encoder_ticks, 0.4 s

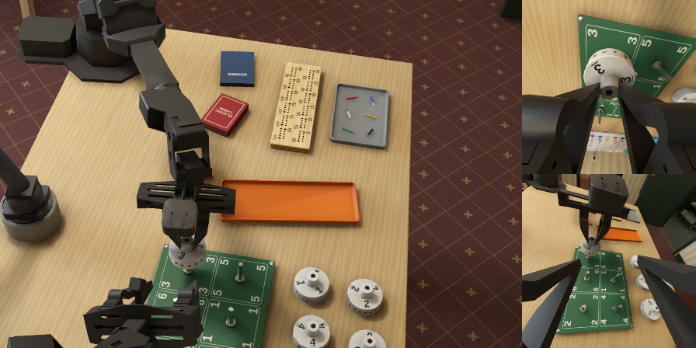R joints 16 -30 141 68 50 65, 290 -251 212, 28 83 -49, 94 -12 33, 66. L joints 65 50 34 7 81 -26, 294 -104 106, -1 -28 -96, 100 -2 0, 19. Camera 386 -733 1056, 2 64 -77, 100 3 5
2234,1702,3651,2826,2619,2784,66,2793,2621,2437,2131,2966,1752,19

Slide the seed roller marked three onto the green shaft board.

2234,1702,3651,2826,2619,2784,66,2793,2629,2434,2132,2966,1752,14
